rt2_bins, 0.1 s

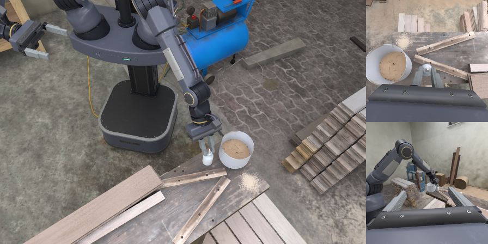R 436 -58 384, 5 100 -7, 100 -5 2, 110. L 576 493 127, 40 32 -86, 63 -78 0, 20. Camera 1061 476 1013, -55 -9 -83, -20 98 3

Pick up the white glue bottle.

0 128 128 128 128 128 128 0 125 122 121 128 130 127 219
